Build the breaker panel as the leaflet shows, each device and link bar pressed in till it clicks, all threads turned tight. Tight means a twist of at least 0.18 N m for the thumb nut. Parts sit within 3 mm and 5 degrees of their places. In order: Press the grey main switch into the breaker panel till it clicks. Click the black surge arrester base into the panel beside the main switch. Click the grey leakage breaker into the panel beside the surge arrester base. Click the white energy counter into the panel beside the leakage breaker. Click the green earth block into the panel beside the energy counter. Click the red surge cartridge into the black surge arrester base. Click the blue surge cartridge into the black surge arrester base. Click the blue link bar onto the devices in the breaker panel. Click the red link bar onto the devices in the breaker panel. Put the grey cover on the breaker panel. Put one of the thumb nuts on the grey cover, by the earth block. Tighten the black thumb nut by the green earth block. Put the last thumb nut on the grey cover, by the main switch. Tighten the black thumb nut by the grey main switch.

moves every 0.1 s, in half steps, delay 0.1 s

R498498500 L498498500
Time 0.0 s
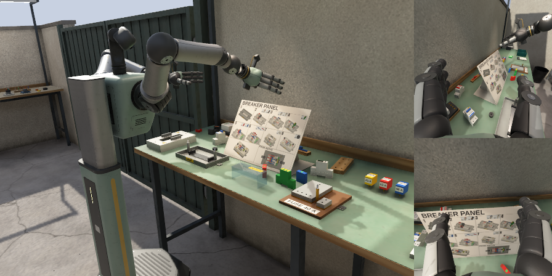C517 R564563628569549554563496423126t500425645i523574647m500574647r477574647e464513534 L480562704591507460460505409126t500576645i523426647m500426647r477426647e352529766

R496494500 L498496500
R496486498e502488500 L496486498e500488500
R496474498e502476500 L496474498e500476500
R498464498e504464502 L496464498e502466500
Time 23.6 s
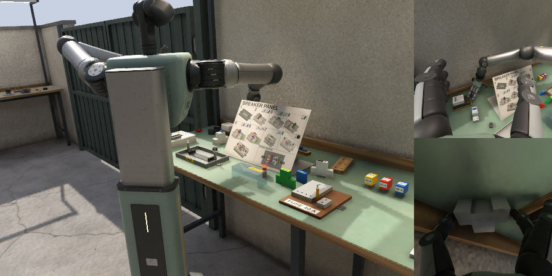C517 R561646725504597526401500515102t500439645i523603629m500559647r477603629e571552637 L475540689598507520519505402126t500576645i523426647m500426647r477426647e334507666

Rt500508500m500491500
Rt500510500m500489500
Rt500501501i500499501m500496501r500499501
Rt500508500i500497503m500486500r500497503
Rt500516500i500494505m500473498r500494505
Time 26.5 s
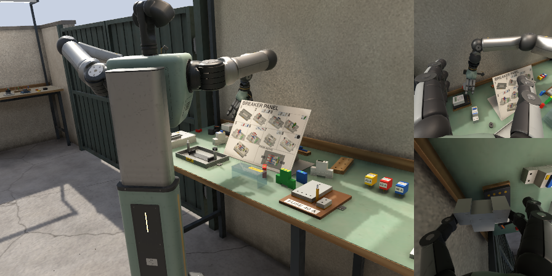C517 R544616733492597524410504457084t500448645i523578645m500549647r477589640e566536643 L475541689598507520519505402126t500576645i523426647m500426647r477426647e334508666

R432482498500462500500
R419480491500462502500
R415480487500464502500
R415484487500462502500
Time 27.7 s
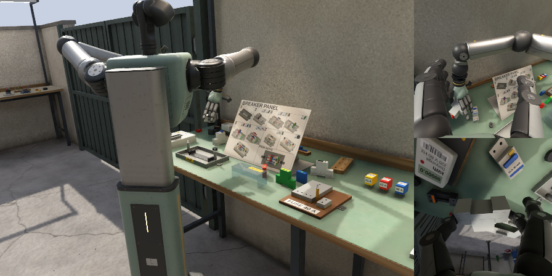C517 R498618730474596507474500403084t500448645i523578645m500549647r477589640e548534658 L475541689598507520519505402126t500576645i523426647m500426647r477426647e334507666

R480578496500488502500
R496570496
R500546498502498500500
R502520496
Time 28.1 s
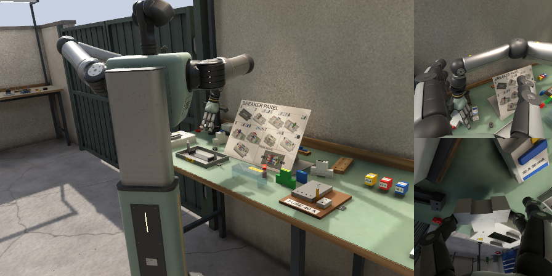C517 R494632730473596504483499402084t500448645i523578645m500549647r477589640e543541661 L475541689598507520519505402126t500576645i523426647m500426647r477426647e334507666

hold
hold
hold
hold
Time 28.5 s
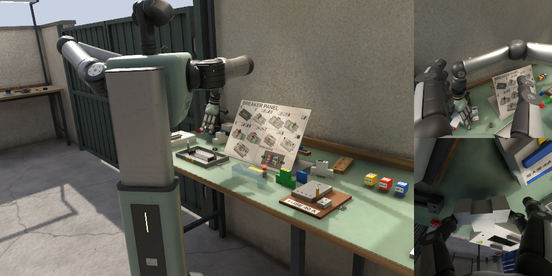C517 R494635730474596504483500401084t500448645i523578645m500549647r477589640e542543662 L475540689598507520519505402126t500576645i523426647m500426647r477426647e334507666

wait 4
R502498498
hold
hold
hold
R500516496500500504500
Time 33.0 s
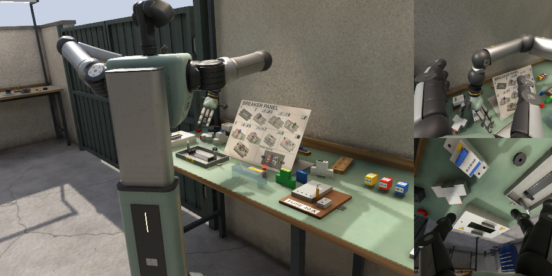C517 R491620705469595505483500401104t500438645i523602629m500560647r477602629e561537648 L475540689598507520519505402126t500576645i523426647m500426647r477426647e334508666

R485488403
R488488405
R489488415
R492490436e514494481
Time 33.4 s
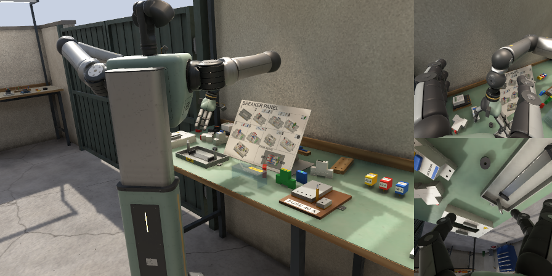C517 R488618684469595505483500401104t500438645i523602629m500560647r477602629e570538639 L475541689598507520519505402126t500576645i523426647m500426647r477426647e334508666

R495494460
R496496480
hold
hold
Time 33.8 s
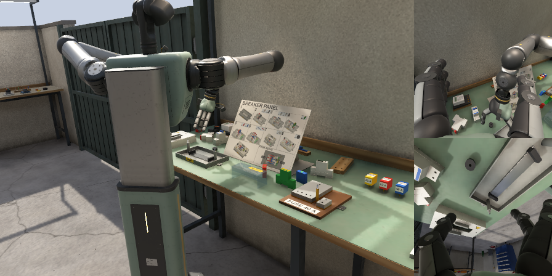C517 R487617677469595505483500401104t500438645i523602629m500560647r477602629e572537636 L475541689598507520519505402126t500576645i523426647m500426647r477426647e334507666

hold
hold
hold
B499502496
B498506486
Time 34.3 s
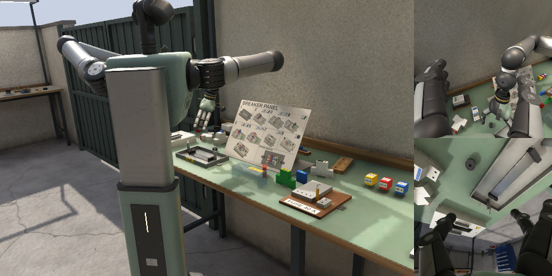C517 R487617677468595505483499401104t500438645i523602629m500560647r477602629e572537636 L475540689598507520519505402126t500576645i523426647m500426647r477426647e334507666

B496512473
B494518460
B491524448
B490528439
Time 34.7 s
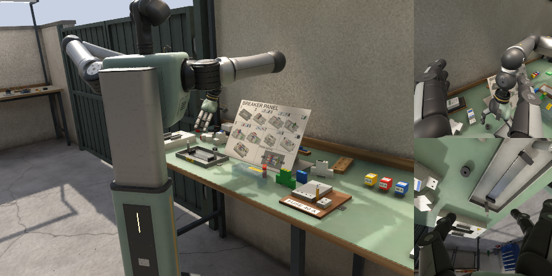C517 R491617671469595508474499403104t500438645i523602629m500560647r477602629e571537626 L480541685599507510510505401126t500576645i523426647m500426647r477426647e336507674

B490531431
B490533426
B489534425
B489534426
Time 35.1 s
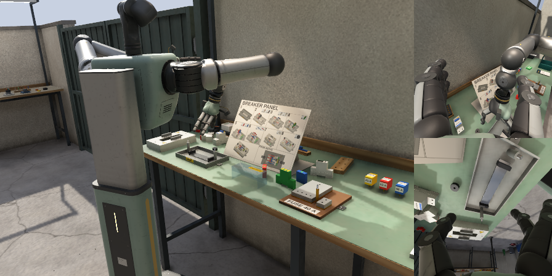C517 R494616660471595513457499410104t500438645i523602629m500560647r477602629e565537597 L485540674599507492492505400126t500576645i523426647m500426647r477426647e343507692

R498500498 B490532430
B491529436
B492525443
B493521453
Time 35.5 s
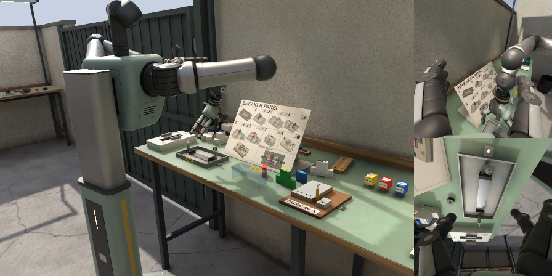C517 R495617644475595520437499422104t500438645i523602629m500560647r477602629e551537570 L490540661595507469469505405126t500576645i523426647m500426647r477426647e355507709

B495515465
B497509479
hold
hold
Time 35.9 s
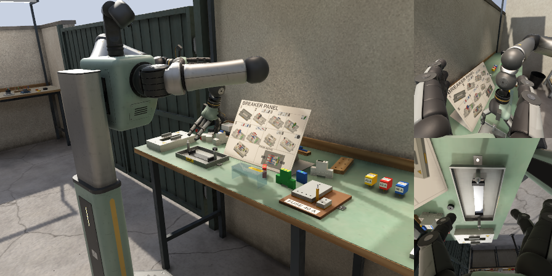C517 R495617639477595522430499428104t500438645i523602629m500560647r477602629e542537557 L492540656592507461460505408126t500576645i523426647m500426647r477426647e363507717

B500500500
Li500498499r500498499
Li500490495r500490495
Li500486493r500486493
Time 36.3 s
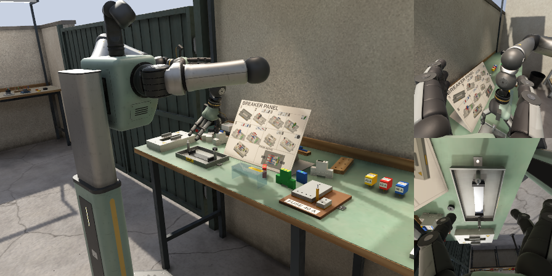C517 R495617638477595522430499428104t500438645i523602629m500560647r477602629e542537556 L492541655592507461460505408126t500576645i523425646m500426647r477425646e363507717

Li500480489r500480489
Li500484491r500484491
Li500487491r500487491
Li500491492r500491492
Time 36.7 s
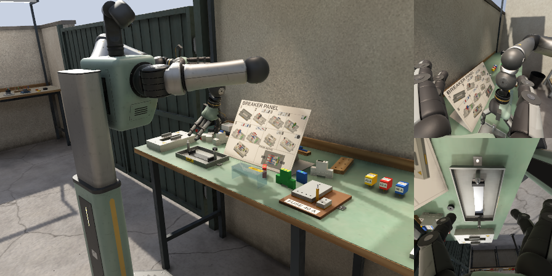C517 R495617638477595522430499428104t500438645i523602629m500560647r477602629e542537556 L492540655592507461460505408126t500576645i523405635m500426647r477405635e363507717

hold
hold
L507494507496496502500
L518486521488492505500e505512506
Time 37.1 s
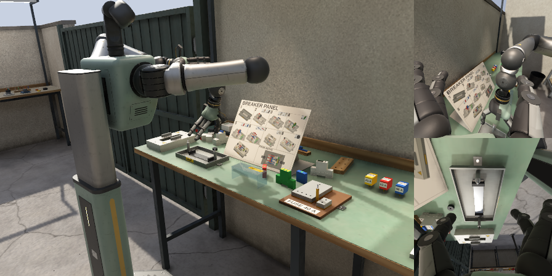C517 R495617638477595522430499428104t500438645i523602629m500560647r477602629e542537556 L492541655592507461460505408126t500576645i523399630m500426647r477399630e363507717

L531476535478488506500t500496500m500504500e509514507
L542470548473484508500t500493500m500508500
L549466556471480511500t500490500m500510500
L549464554471480511500t500489500m500510500
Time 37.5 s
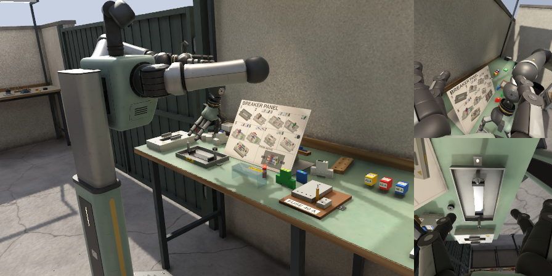C517 R495617638477595522430499428104t500438645i523602629m500560647r477602629e542537556 L499536663594507467468490406124t500572645i523398629m500430647r477398629e365508718

L547466552471480511500t500490500m500510500e525478490
L547466554469480511500t500492500m500511500e527476490
L547464554469480509500t500494500m500511500e531476489
L549464556469480509500t500494500m500511500e533476489
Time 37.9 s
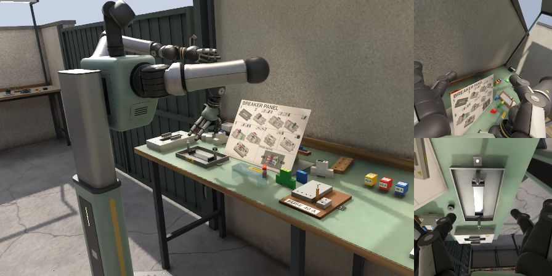C517 R495617638477595522430499428104t500438645i523602629m500560647r477602629e542538556 L511528677598509481486463408098t500560646i523398629m500444647r477398629e370503716

L545474554471480511500t500494499m500511500
L537484551471480511500t500493499m500510500
L524504544471480511500t500492499m500504500
L511526539469480511500t500492500m500504500
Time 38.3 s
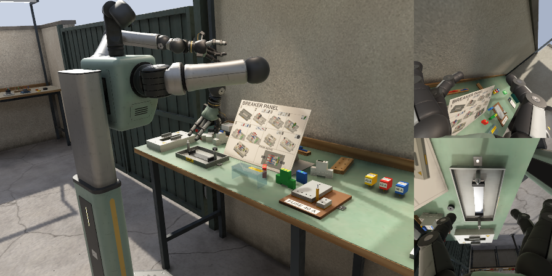C517 R495617638477595522430499428104t500438645i523602629m500560647r477602629e542537556 L521524690599514493502443418079t500553645i523398629m500456647r477398629e376499714

L503538538469480509500t500491500
L499546536471480509500t500499500m500507499
L499548536471480509500t500486499i500501502m500527495r500501502e514508503
L499548536471480511500t500501500i500499500m500499500r500499500
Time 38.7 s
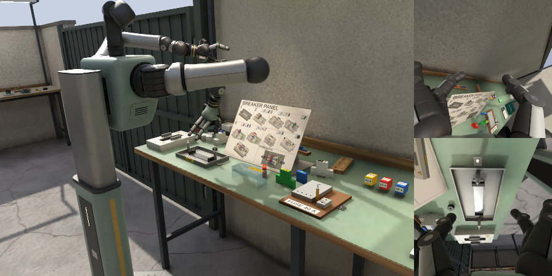C517 R495617638477595522430499428104t500438645i523602629m500560647r477602629e542537556 L522534698598521504518427435068t500547645i523398629m500461646r477398629e378501715

L501546534471480511500t500498500m500494501
L501546534469480509500t500498500m500489502
L499546534469480509500t500499500m500493500
L499548536471480511500m500497500
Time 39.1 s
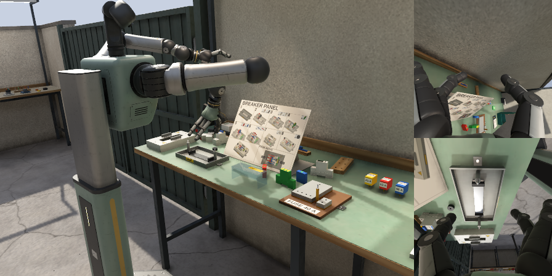C517 R495617638477595522430499428104t500438645i523602629m500560647r477602629e542537556 L523543705595528511530417454064t500544645i523397629m500462647r477397629e381503715

L499548534471480511500
L499548536469480511500
L499548536469480511500e522512502
L501546536471480509500e524510500
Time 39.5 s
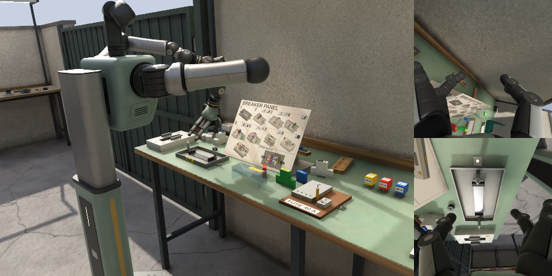C517 R495617638477595522430499428104t500438645i523602629m500560647r477602629e542537556 L523555715590541518543412483065t500542645i523397629m500459647r477397629e384507717

L501548536471480509500
L499548536471480511500
L499546536469480511500
L499546536469480509500
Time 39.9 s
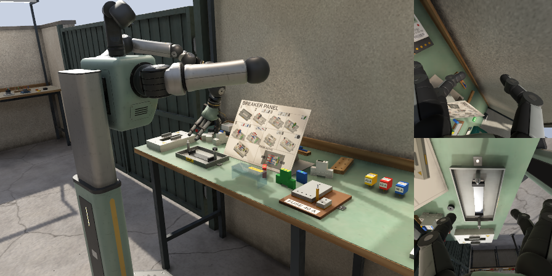C517 R495617638477595522430499428104t500438645i523602629m500560647r477602629e542537556 L523566723583551520550414510065t500542645i523397629m500459647r477397629e389510717

L495548533471480509500
L486548525471480511500
L475548514471480511500
L466550507471478509500
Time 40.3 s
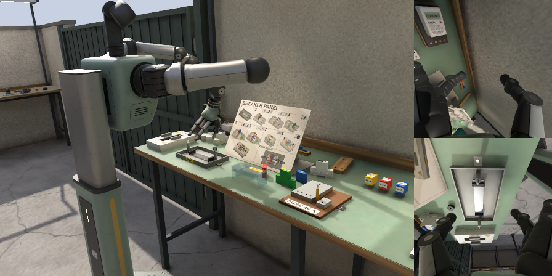C517 R495617638477595522430499428104t500438645i523602629m500560647r477602629e542537556 L522577730576562519553423537065t500542645i523397629m500459647r477397629e392514718

L460550503471478509500e497516506
L458552502471478509500
L458550500471480511500
L458552500471480511500
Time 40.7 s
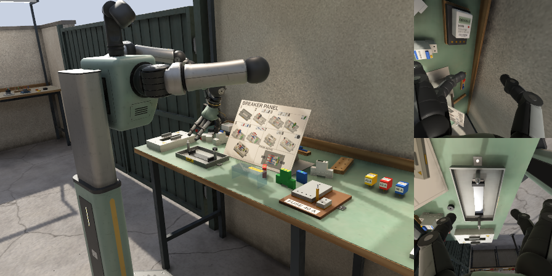C517 R495617638477595522430499428104t500438645i523602629m500560647r477602629e542537556 L513589730569571517549438561065t500542645i523397629m500459647r477397629e390518720

L460550500471478509500
L460552500473478508500
L458552502471480511500
L460550502471480511500
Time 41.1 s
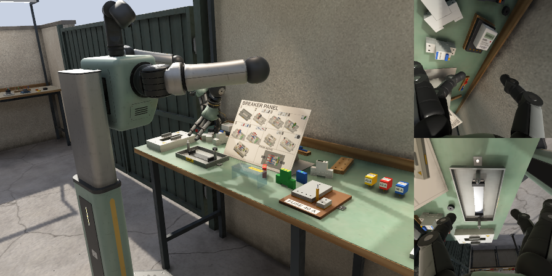C517 R495617638477595522430499428104t500438645i523602629m500560647r477602629e542537556 L505600731562578512543454578065t500542645i523397629m500459647r477397629e387524722

L458552502471478509500
L458552502471478509500e490522505
L460550502471480509500
L458552500471480511500
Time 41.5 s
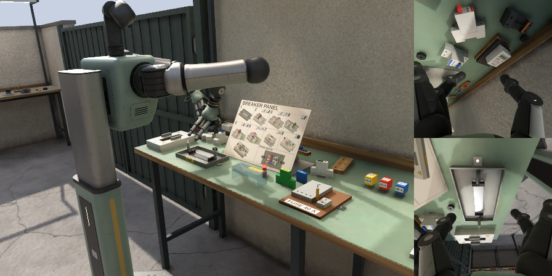C517 R495617638477595522430499428104t500438645i523602629m500560647r477602629e542537556 L497611731555583503531476592065t500542645i523397629m500459647r477397629e384529723

L462562499475482510500
L468576501479484508500
L478574500484490503500
L490556501494494501500
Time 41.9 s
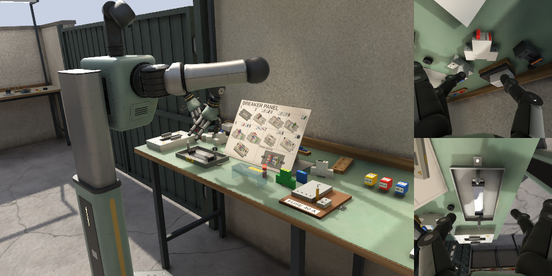C517 R495617638477595522430499428104t500438645i523602629m500560647r477602629e542537556 L488628731549587492518498598065t500542645i523397629m500459647r477397629e383536724

L496530498500498500500
L498510496
hold
hold
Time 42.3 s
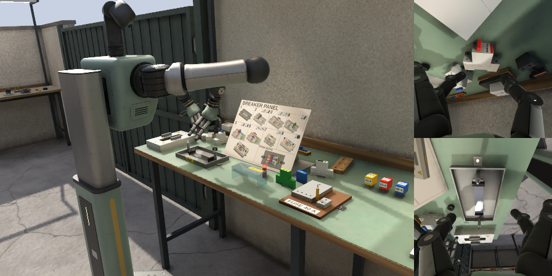C517 R495617638477595522430499428104t500438645i523602629m500560647r477602629e542537556 L487634731549587492517500599065t500542645i523397629m500459647r477397629e383541724

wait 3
L500496498
L498494498
hold
hold
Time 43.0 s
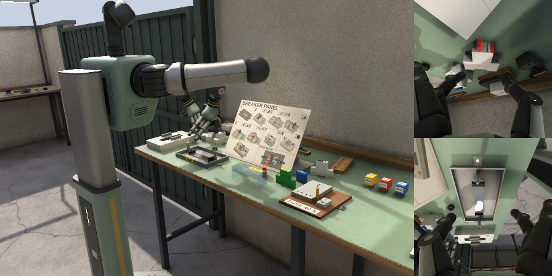C517 R495617638477595522430499428104t500438645i523602629m500560647r477602629e542537556 L487633731549587492517499599065t500542645i523397629m500459647r477397629e383541724

L500502496
L501520492498502500500t500496500m500504500
L503540490t500492499i500502501m500512498r500502501
L501552492500502500500t500499500i500501500m500501500r500501500e524524498
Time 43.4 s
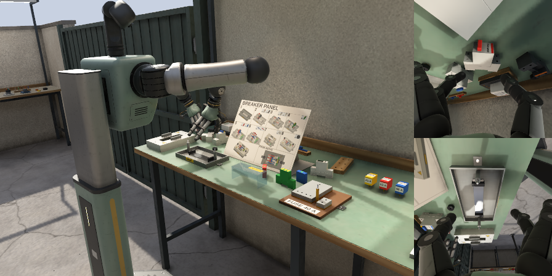C517 R495617638477595522430499428104t500438645i523602629m500560647r477602629e542537556 L488635731549587491517500598065t500542645i523397629m500460647r477397629e383542724

L500552496t500497500m500504500
L498546496t500501500m500497501
L498536496i500499500r500499500
L498520498t500497500i500499500m500503500r500499500
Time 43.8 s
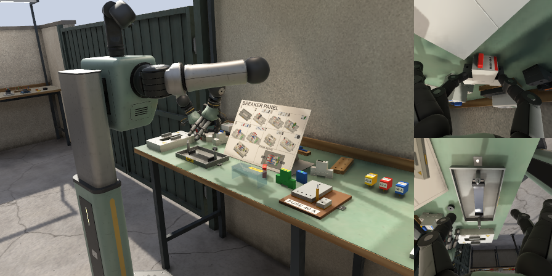C517 R495617638477595522430499428104t500438645i523602629m500560647r477602629e542538556 L488646730549587491518500598056t500538645i523398629m500465647r477398629e386547723

L498506500t500493500m500507500
Lt500490500m500510500
Lt500495500m500503500
Lt500490498i500502502m500515496r500502502
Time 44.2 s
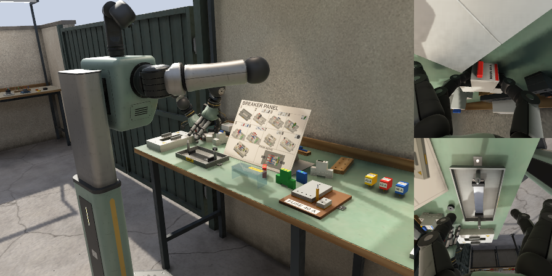C517 R495617638477595522430499428104t500438645i523602629m500560647r477602629e542538556 L488649730549587491518500598047t500534645i523397629m500469647r477397629e387549723

Lt500479494i500504504m500531488r500504504
Lt500467486i500507506m500547474r500507506
Lt500465485i500508506m500548473r500508506
Lt500464484i500507505m500549471r500507505
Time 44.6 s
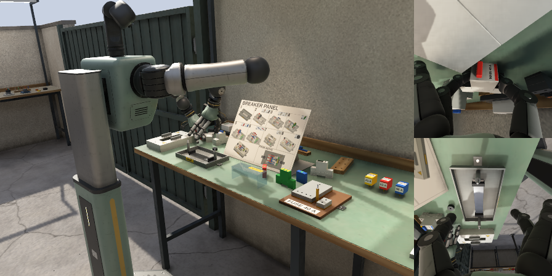C517 R495617638477595522430499428104t500438645i523602629m500560647r477602629e542538556 L488649730549587491518500598038t500530644i523400632m500474646r477400632e387549723

Li500506505r500506505
Li500507504r500507504
Li500507504r500507504
Li500507504r500507504
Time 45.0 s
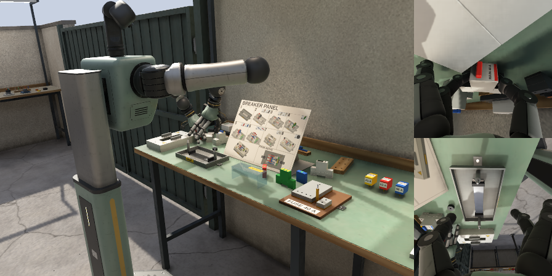C517 R495617638477595522430499428104t500438645i523602629m500560647r477602629e542538556 L488649730549587491518500598038t500529644i523410639m500474646r477410639e387549723

Li500507504r500507504
Li500507504r500507504
L498482498
L498454496
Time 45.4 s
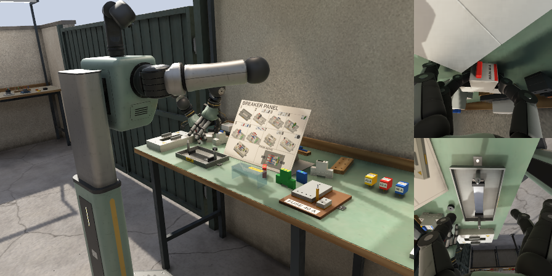C517 R495617638477595522430499428104t500438645i523602629m500560647r477602629e542538556 L488649730549587491518500598038t500529644i523418644m500474646r477418644e387549723

L500424498
L500400496i500502501r500502501
Re500500502 L497402494500494504500e494448501
L499424492501484510500e512454497
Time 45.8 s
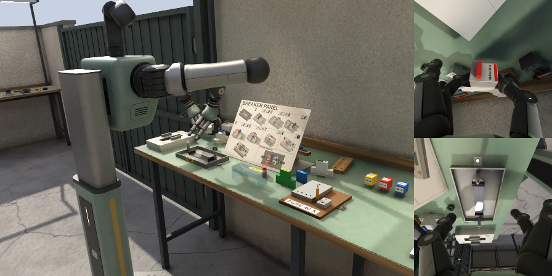C517 R495617638477595522430499428104t500438645i523602629m500560647r477602629e542538556 L488632730549587491518500598038t500529644i523421645m500474646r477421645e383542724

L501448488501476516500e530462493
L501462486502470520500e543468490
L498468480500468520500e549472488
L498472476498468520500
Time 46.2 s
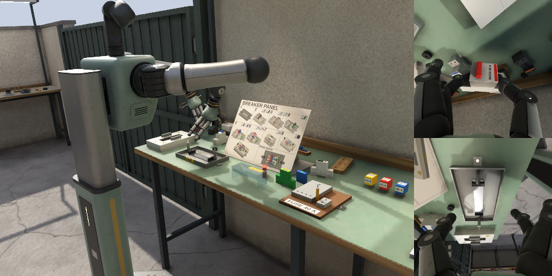C517 R495617638477595522430499428104t500438645i523602629m500560647r477602629e542537556 L488623728540592499501500600038t500529644i523421645m500474646r477421645e387532723

L495476470498468520500
L495480468498468520500
L495486468496468520500
L495492466494468521500
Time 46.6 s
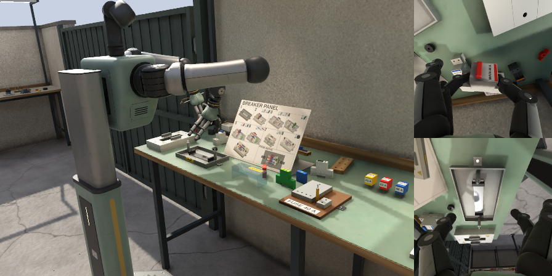C517 R495617638477595522430499428104t500438645i523602629m500560647r477602629e542537556 L487618723525597506477500597038t500529644i523421645m500474646r477421645e397528720

L495494464492468519500e556484475
L495496466492468519500e556478471
L493496466492468519500e552482471
L493496466489468517500e550480470
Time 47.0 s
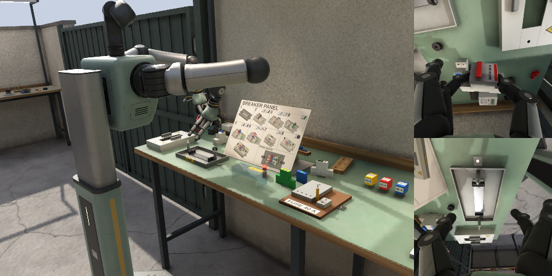C517 R495617638477595522430499428104t500438645i523602629m500560647r477602629e542537556 L486617715507600504451500587038t500529644i523421645m500474646r477421645e408524715

L493498466487468515500e544478470
L493496468487468515500e540490474
L493498468487468515500e536498477
L493498468485468515500e530500479
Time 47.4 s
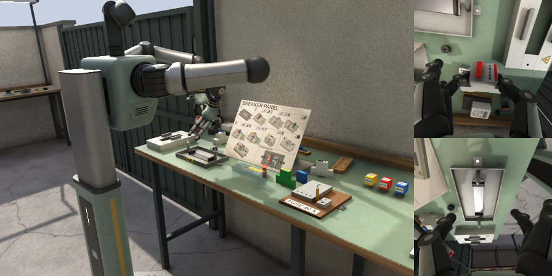C517 R495617638477595522430499428104t500438645i523602629m500560647r477602629e542537556 L485617709496600496434500575038t500529644i523421645m500474646r477421645e417520710

L491498469483468514500e527506484
L491498469483468512500e519504488
L491498469483468512500e511506493
L491496471483468510500e506512499
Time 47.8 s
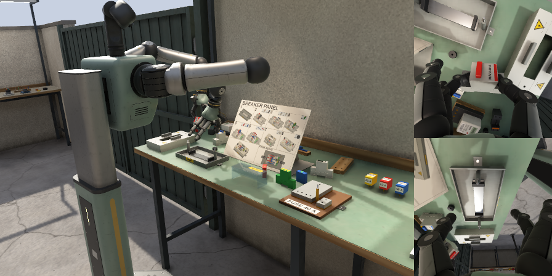C517 R495617638477595522430499428104t500438645i523602629m500560647r477602629e542537556 L483617702488598482418500557038t500529644i523421645m500474646r477421645e421520707

L489500469481468510500e500514504
L489500469481468508500e493512509
L489498469481468508500
L489498471480468506500
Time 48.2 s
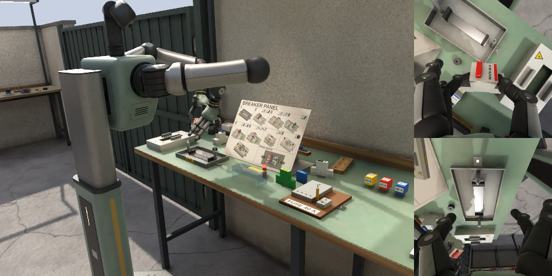C517 R495617638477595522430499428104t500438645i523602629m500560647r477602629e542537556 L482617694487593464405500532038t500529644i523421645m500474646r477421645e420522708

L489500469478468504500
L487500471478468502500
L489498471480468502500
L489498469480468502500
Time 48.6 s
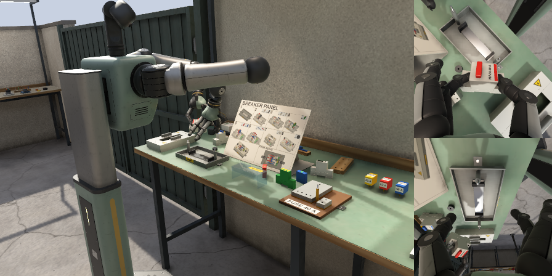C517 R495617638477595522430499428104t500438645i523602629m500560647r477602629e542537556 L480617687495585448400500509038t500529644i523421645m500474646r477421645e413529714

L489498467478466500500
L487500469478468498500
L487500469480468496500
L489500469480468496500
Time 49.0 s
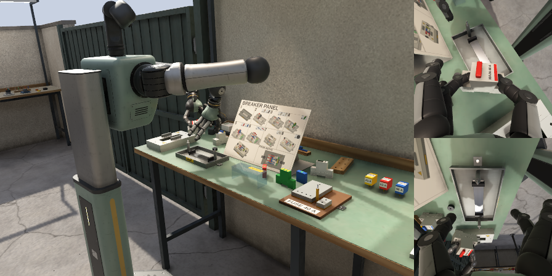C517 R495617638477595522430499428104t500438645i523602629m500560647r477602629e542537556 L479617681508577437401499487038t500529644i523421645m500474646r477421645e399539720

L489500469479468494500
L489500469481468492500
L487502467481468492500
L487502467481468490500
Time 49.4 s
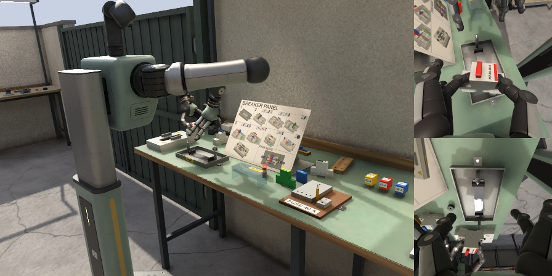C517 R495617638477595522430499428104t500438645i523602629m500560647r477602629e542537556 L477617673530565430408500461038t500529644i523421645m500474646r477421645e383551724

L489502467483468489500
L489504469483470489500
L492506475485474491500
L495506486489482493500
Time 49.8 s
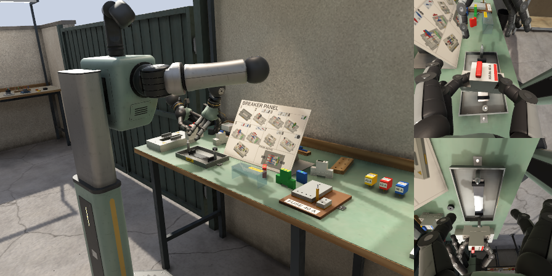C517 R495617638477595522430499428104t500438645i523602629m500560647r477602629e542537556 L476618666550554432420499440038t500529644i523421645m500474646r477421645e366560722

L497504494495490494500
hold
hold
L498498500
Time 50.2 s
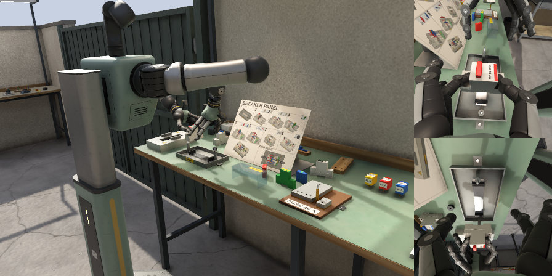C517 R495617638477595522430499428104t500438645i523602629m500560647r477602629e542537556 L475619665556550434424500435038t500529644i523421645m500474646r477421645e361563721

hold
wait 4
L500500496
hold
hold
